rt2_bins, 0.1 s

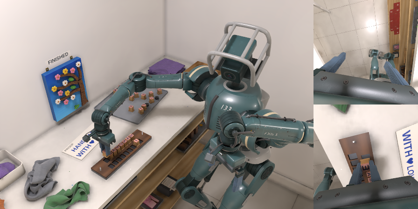R 582 -224 881, 0 0 -100, 42 -91 0, 21. L 369 348 1165, 0 0 -100, 0 -100 0, 110. Base. Camera 866 833 1927, -38 -71 -59, -88 48 -1

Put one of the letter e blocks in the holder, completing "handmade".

0 128 128 128 128 128 128 225 128 128 128 128 128 128 0 128 128 128
